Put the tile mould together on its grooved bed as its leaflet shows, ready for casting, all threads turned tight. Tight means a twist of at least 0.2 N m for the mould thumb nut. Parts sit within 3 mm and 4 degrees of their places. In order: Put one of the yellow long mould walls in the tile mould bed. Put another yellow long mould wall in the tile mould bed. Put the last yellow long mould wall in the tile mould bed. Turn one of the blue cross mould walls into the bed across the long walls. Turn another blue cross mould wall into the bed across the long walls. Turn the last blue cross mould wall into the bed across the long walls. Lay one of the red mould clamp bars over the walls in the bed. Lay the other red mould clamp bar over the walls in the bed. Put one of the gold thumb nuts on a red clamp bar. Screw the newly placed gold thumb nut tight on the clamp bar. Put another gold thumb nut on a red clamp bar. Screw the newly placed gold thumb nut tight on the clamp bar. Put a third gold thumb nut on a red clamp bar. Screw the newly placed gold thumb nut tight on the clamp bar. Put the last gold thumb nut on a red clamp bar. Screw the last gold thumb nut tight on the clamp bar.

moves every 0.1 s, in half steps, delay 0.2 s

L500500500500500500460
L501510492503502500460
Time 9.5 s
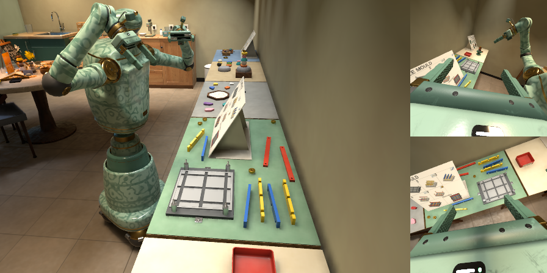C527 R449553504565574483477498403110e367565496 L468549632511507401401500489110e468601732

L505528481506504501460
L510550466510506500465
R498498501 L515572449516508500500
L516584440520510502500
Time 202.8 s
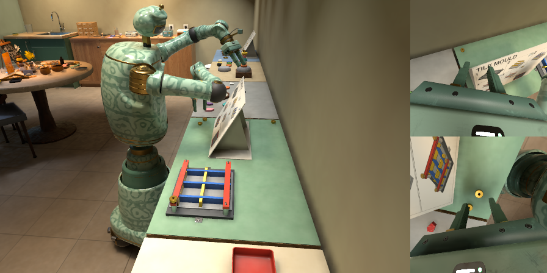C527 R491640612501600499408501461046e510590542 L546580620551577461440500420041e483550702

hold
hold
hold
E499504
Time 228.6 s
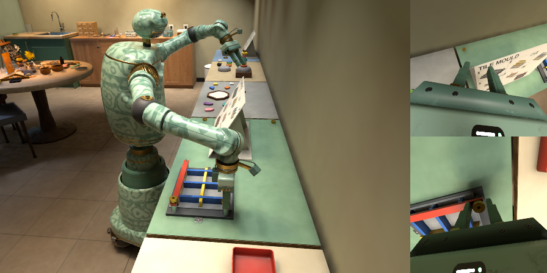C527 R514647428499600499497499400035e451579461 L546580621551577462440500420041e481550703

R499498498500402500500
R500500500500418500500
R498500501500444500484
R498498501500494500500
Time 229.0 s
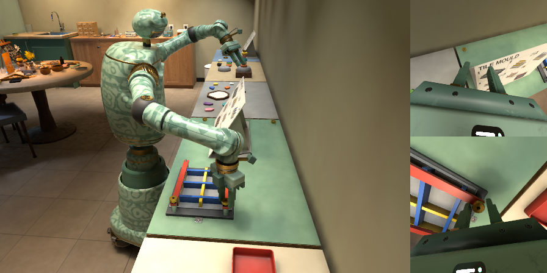C527 R514647428499600499567500426035e451579461 L546580621551577462440500420041e481550703

R501498497500540500500
R501498497500578500500
R501498497499600498493
R499498498499608498500
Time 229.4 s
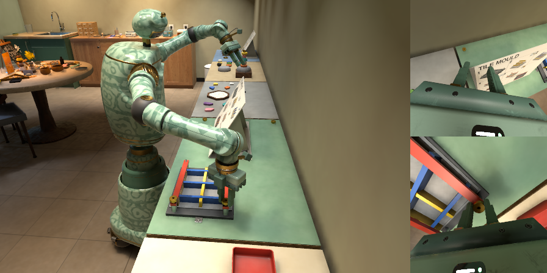C527 R514647428499600499574500432025e451579461 L546580621551577462440500420041e481550703

R499498498500610500500
R500498500500608500500
R500498500500608500500
R498498501500608500500
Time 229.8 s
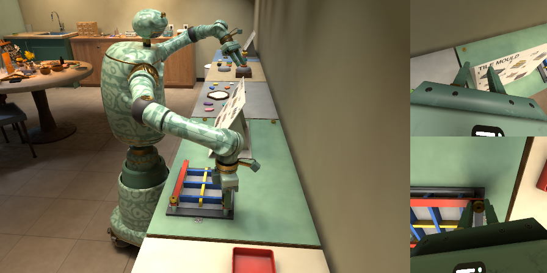C527 R514647428499600499503499400025e451579461 L546580621551577462440500420041e481550703

R498498501500608500500
R499498503500608500500
R499498503500608500500
R499498503500608500500
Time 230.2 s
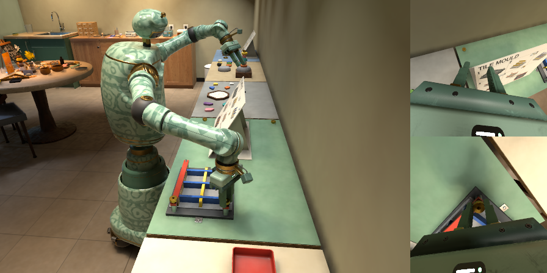C527 R514647427499600499429499429025e451579461 L546580621551577462440500420041e481550703

R501496504500608500500
R502496503502608499500
R502496503502608499500
R502496503501608497500
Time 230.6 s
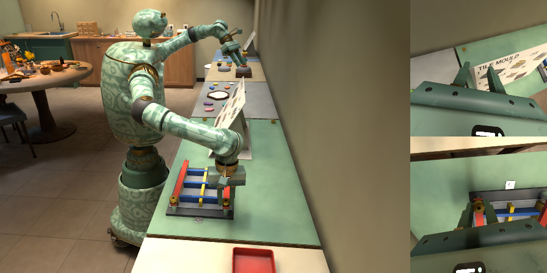C527 R513647427499600498400499504025e451579461 L546580621551577462440500420041e481550703

R504496502499608498500
R504496502500608500500
R504496502501608497500
R506496501501608497500
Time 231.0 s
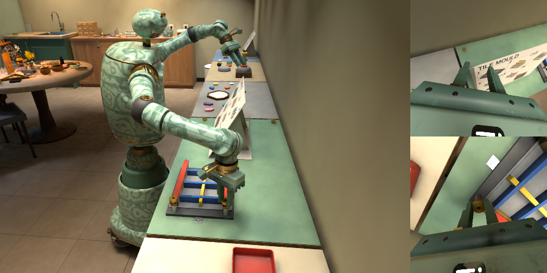C527 R513647428498600498436500577025e451579461 L546580621551577462440500420041e481550703

R506496501501604497500
R506496501501586497500
R506496501501564497500
R504496499499536498500
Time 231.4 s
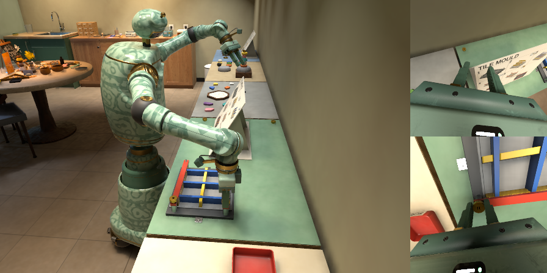C527 R513648428498600499511501599025e451579461 L546580621551577462440500420041e481550703

hold
R506496498
hold
hold
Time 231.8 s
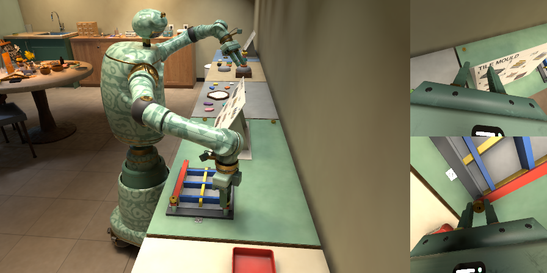C527 R513648428498600499541502591025e451579461 L546580621551577462440500420041e481550703

R500500500500500500500
hold
hold
hold
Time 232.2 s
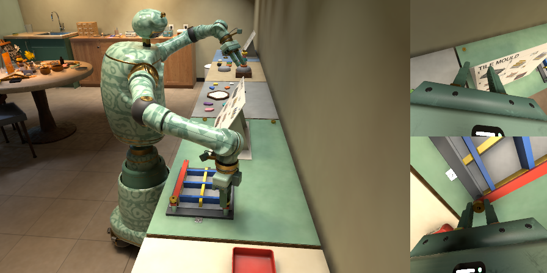C527 R513648428498600499542502591025e451579461 L546580621551577462440500420041e481550703

R500500500500500500500
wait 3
R500500500500496500510
R502498499498482497500
R504498499499462496500
R503498501500436500500
R502498499500412500500
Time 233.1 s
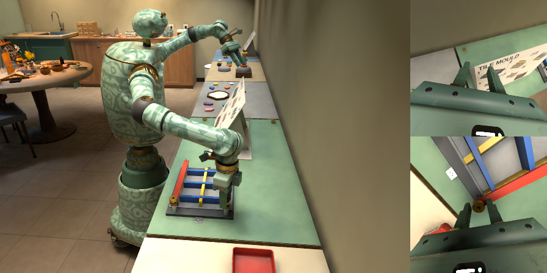C527 R513648428499600498536502593035e451579461 L546580621551577462440500420041e481550703

R500498500500402500500
R498498501500400500500
R498500501500400500500
R498500501498400501500
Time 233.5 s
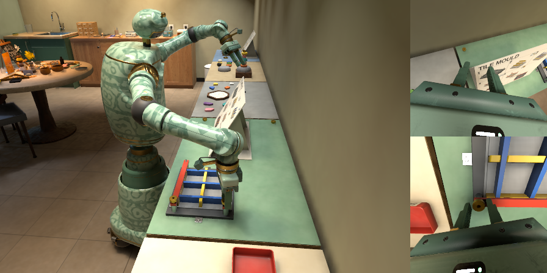C527 R514647428499600499477501597035e451579461 L546580621551577462440500420041e481550703

R500500500498400501500
R499498498500400500500
R500498500500400500500
R498498501498400501500
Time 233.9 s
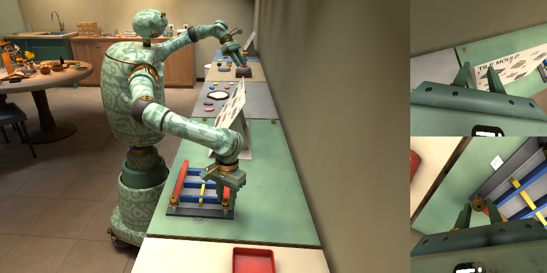C527 R514647428499600498416500554035e451579461 L546580621551577462440500420041e481550703

R498500501500400500500
R500500500500400500500
R500500500500400500500
R500498500500400500500
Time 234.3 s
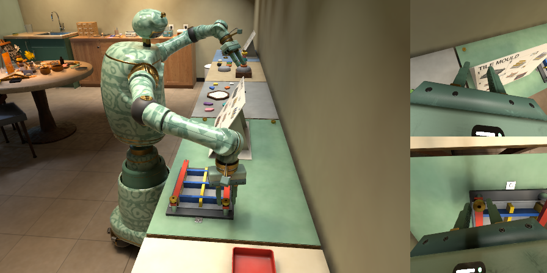C527 R514647428499600499402499480035e451579461 L546580621551577462440500420041e481550703

R498498501500400500500
R498498501500400500500
R499498498498400501500
R500500500498400501500
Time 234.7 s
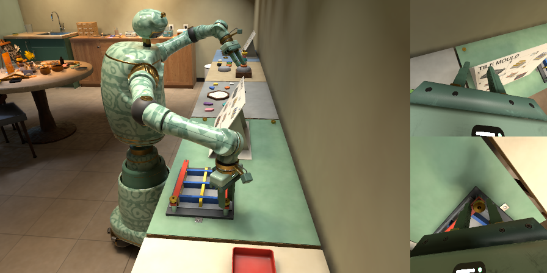C527 R514647428499600499443499418035e451579461 L546580621551577462440500420041e481550703

R500500500500400500500
R500498500500400500500
R498498501500400500500
R498498501500402500500
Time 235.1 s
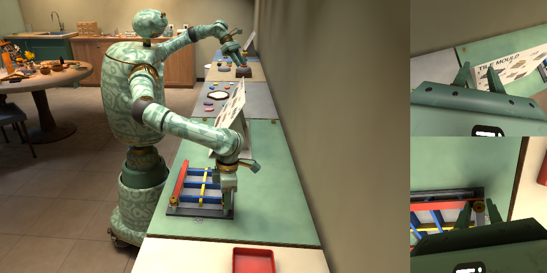C527 R514648428499600498516499401035e451579461 L546580621551577462440500420041e481550703

R499500498500418500500
R499500498500444500483
R500498500500492500500
R500498500500540500500
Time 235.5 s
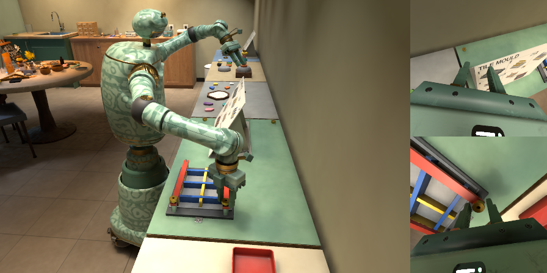C527 R514647428499600498577500436035e451579461 L546580621551577462440500420041e481550703

R502498499500578500500
R500498500500600500500
R500498500499610498500
R500498500499610498500
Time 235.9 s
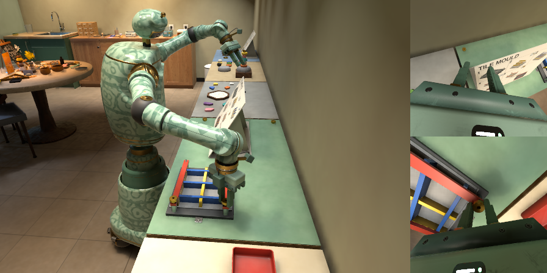C527 R514648428499600499562500421025e451579461 L546580621551577462440500420041e481550703

R500498500499608498500
R500498500500608500500
R500498500500608500500
R501498502499608498500
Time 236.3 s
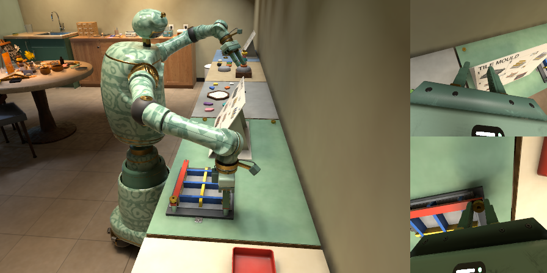C527 R514648428499600499483498401025e451579461 L546580621551577462440500420041e481550703

R501498502499608498500
R501498502502608499500
R501498502502608499500
R501498502499608498500
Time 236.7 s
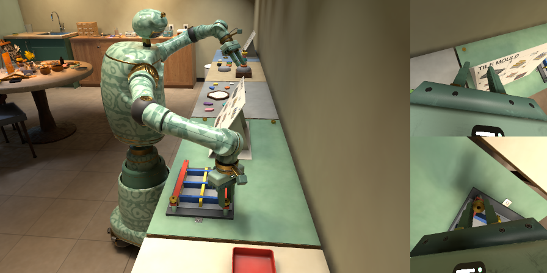C527 R513648428499600498416498445025e451579461 L546580621551577462440500420041e481550703

R501498502499608498500
R501498502502608499500
R501498502502608499500
R503498501501608497500
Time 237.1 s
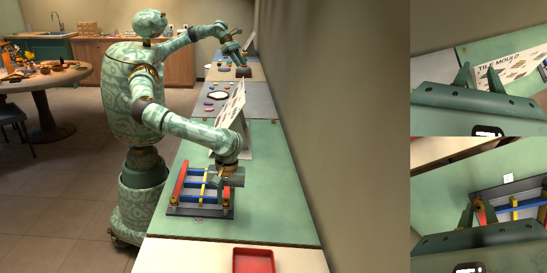C527 R513648428499600498403499525025e451579461 L546580621551577462440500420041e481550703

R503498501499608498500
R503496501499608498500
R503496501501608497500
R503496501501604497500
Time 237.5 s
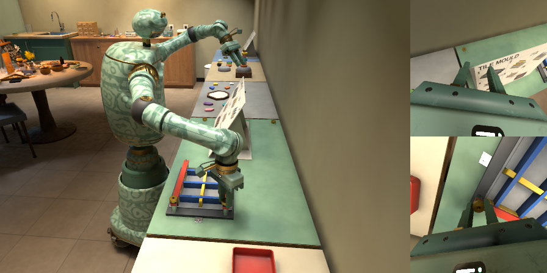C527 R513648428498600499453501588025e451579461 L546580621551577462440500420041e481550703

R503496501499588498500
R503496501500562500510
R503498501500520500500
R502498499499476498500
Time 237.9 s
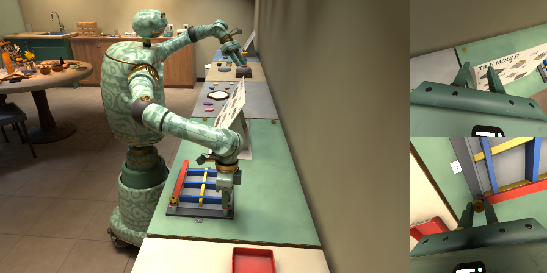C527 R513648428499600499526502597025e451579461 L546580621551577462440500420041e481550703

R499500498499436498500
R497500499500410500500
R498500501500402500500
R500498500500400500500
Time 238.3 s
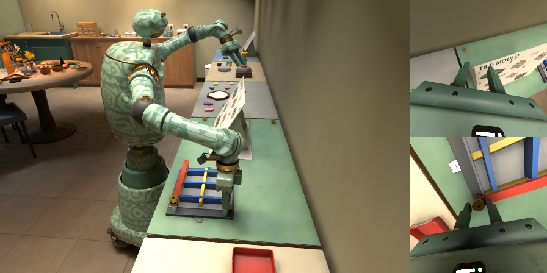C527 R514648428499600498514502599035e451579461 L546580621551577462440500420041e481550703

R500498500500400500500
R498500501500400500500
R498500501498400501500
R500498500498400501500
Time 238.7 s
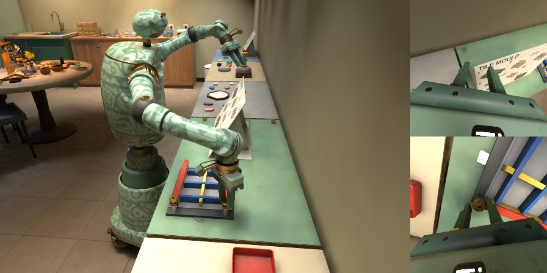C527 R514648428499600499442501581035e451579461 L546580621551577462440500420041e481550703

R500498500500400500500
R500498500500400500500
R498498501498400501500
R498500501500400500500
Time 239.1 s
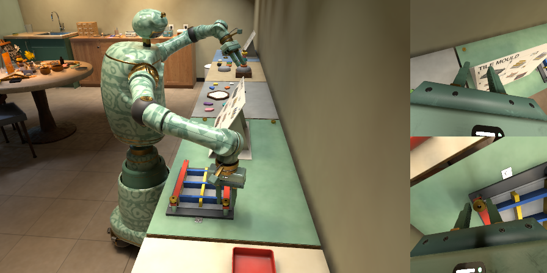C527 R514648428499600499402499518035e451579461 L546580621551577462440500420041e481550703

R500500500500400500500
R500500500500400500500
R500498500500400500500
R500498500500400500500
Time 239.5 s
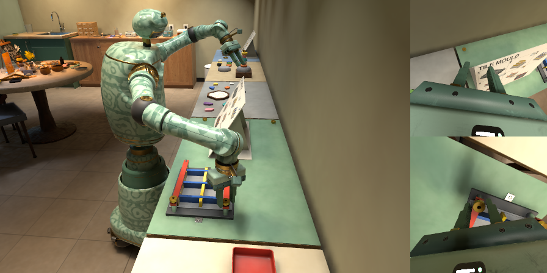C527 R514648428499600499417499445035e451579461 L546580621551577462440500420041e481550703

R498498501500398500500
R497498499498400501500
R499498498498400501500
R500500500500400500500
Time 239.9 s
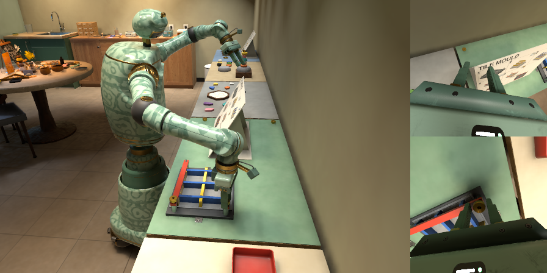C527 R514648428499600499479499402035e451579461 L546580621551577462440500420041e481550703

R500500500500400500500
R498498501500404500500
R498498501500418500500
R500500500500440500500
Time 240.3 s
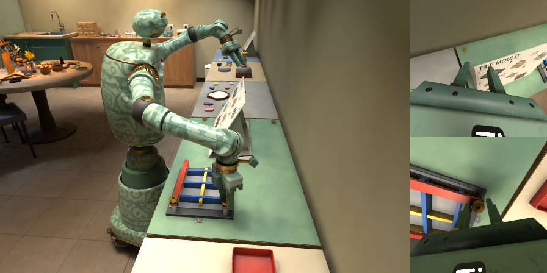C527 R514648428499600498552499415035e451579461 L546580621551577462440500420041e481550703

R500500500500468500500
R500498500500490500500
R498498501500498500500
hold
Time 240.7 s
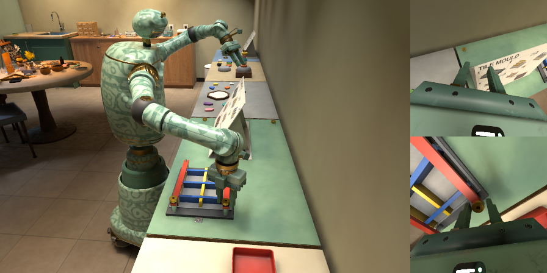C527 R514648428499600498585500447035e451579461 L546580621551577462440500420041e481550703

hold
R499500498500526500484
R499498498500554500500
R500498500500580500500
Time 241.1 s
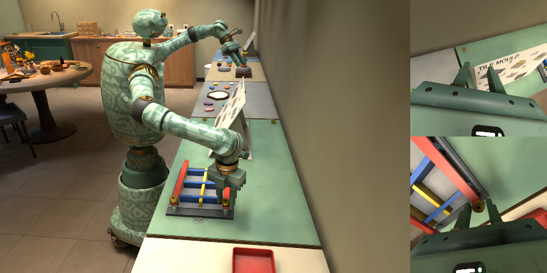C527 R514648428499600499585500448035e451579461 L546580621551577462440500420041e481550703

R502498499500600500500
R502498499499606498500
R500498500499608498493
R500498500499608498500
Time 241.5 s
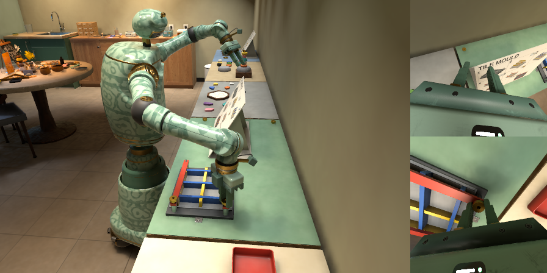C527 R513648428498600499543500410025e451580461 L546580621551577462440500420041e481550703

R500498500499608498500
R500498500501608497500
R501498502502608499500
R501498502500608500500
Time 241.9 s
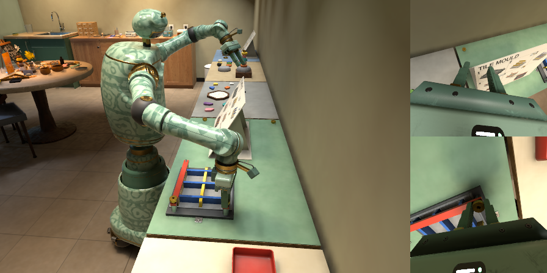C527 R513648428499600498464498407025e451579461 L546580621551577462440500420041e481550703

R501498502500608500500
R501498502500608500500
R501498502500608500500
R501498502499608498500
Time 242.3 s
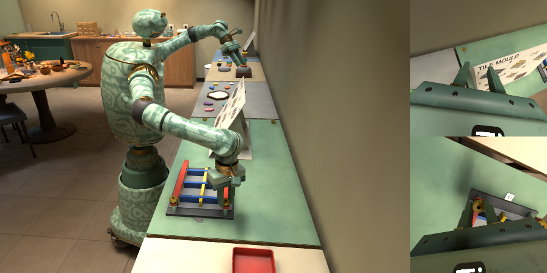C527 R513648428499600499407498464025e451579461 L546580621551577462440500420041e481550703

R501498502499606498500
R503498501501608497500
R503498501501608497500
R503498501501608497500
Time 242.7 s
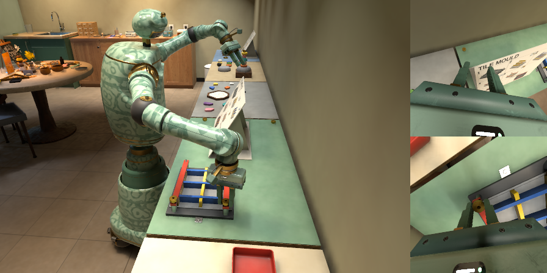C527 R513648428498600498410499543025e451579461 L546580621551577462440500420041e481550703

R503498501501608497500
R503498501501608497500
R503498501500606500500
R503496501500588500500
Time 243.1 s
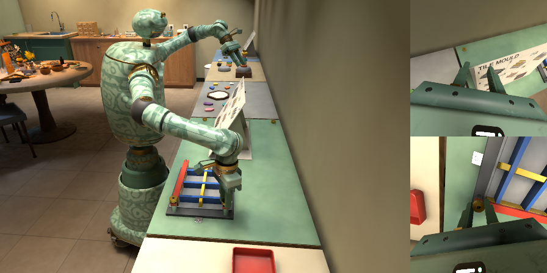C527 R513648428499600499471501596025e451579461 L546580621551577462440500420041e481550703

R503496501501562497510
R503498501501520497500
R500500500500476500500
R499500498500436500500
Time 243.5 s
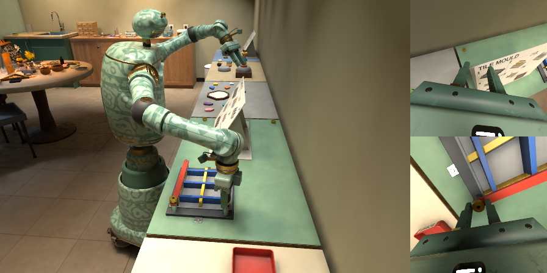C527 R514648428499600499536502593035e451580461 L546580621551577462440500420041e481550703

R499500498500410500500
R498498501500400500500
R498498501500400500500
R500498500498400501500
